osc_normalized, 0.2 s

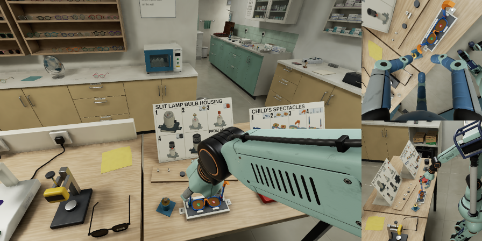R 364 193 218, 35 15 -92, -89 -26 -38, 44, tips 0 -30 146, 26 15 147, -26 15 146. Base. Camera 59 217 659, 83 6 -56, 8 -100 0

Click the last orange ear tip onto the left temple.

[-0.072, -0.018, 0.080, 0.000, 0.000, 0.000, 0.38, 0.000, 0.000, 0.000, 0.000, 0.000, 0.000, 0.000, 0.000, 0.000, 0.000, 0.000, 0.000]
